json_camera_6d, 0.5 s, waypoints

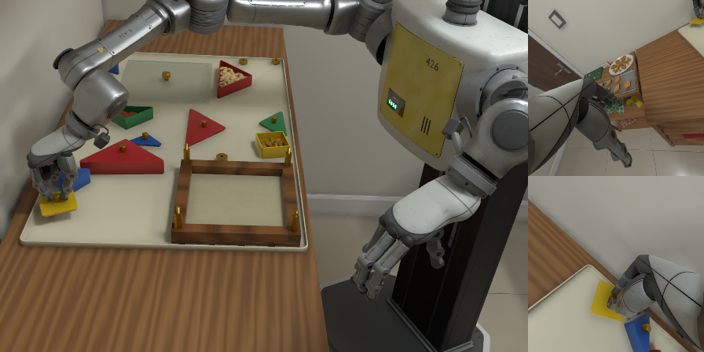R -410 36 1232, -6 82 57, -98 6 -19, 1, tips 17 38 134, 17 62 135, 7 48 71, -11 45 62. L 184 125 852, -6 82 57, 90 -20 39, 104, tips 9 10 133, 25 -112 135, 6 -113 135, -11 -113 131. Base. Camera 810, 6 -82 -57
{"right": {"position": [-0.410, 0.036, 1.232], "rotation": [0.192, 0.571, -0.798, -0.980, 0.064, -0.190], "gripper": 0.001, "thumb": [0.017, 0.038, 0.134], "index": [0.017, 0.062, 0.135], "middle": [0.007, 0.048, 0.071], "ring": [-0.011, 0.045, 0.062]}, "left": {"position": [0.184, 0.125, 0.852], "rotation": [-0.433, -0.537, 0.724, 0.899, -0.200, 0.389], "gripper": 0.104, "thumb": [0.009, 0.010, 0.133], "index": [0.025, -0.112, 0.135], "middle": [0.006, -0.113, 0.135], "ring": [-0.011, -0.113, 0.131]}, "base": [0.000, 0.000, 0.000]}

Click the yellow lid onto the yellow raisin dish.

{"right": {"position": [-0.364, -0.023, 1.224], "rotation": [0.015, 0.573, -0.820, -0.998, -0.040, -0.047], "gripper": 0.000, "thumb": [0.017, 0.051, 0.130], "index": [0.019, 0.050, 0.131], "middle": [0.007, 0.048, 0.068], "ring": [-0.011, 0.047, 0.060]}, "left": {"position": [0.184, 0.125, 0.852], "rotation": [-0.433, -0.536, 0.725, 0.899, -0.200, 0.389], "gripper": 0.104, "thumb": [0.009, 0.010, 0.133], "index": [0.025, -0.112, 0.135], "middle": [0.006, -0.113, 0.135], "ring": [-0.011, -0.113, 0.131]}, "base": [0.000, 0.000, 0.000]}
